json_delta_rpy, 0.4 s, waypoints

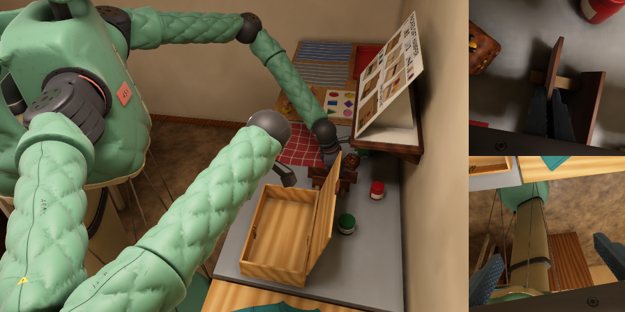R 419 -348 499, -41 11 -90, -22 -98 -1, 110. L 829 141 55, 32 -12 -94, -34 -94 0, 4. Base. Camera 451 -941 1129, -2 76 -65, 99 -6 -10

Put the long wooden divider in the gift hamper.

{"right": {"position": {"x": 0.3, "y": 0.6, "z": 0.0}}, "left": {"position": {"x": 0.1, "y": -0.3, "z": 10.5}, "rotation": {"roll": 0.0, "pitch": -0.1, "yaw": 0.0}, "grip": 0.00}, "base": {"forward": 0.2, "left": -0.4, "turn_left": 0.0}}
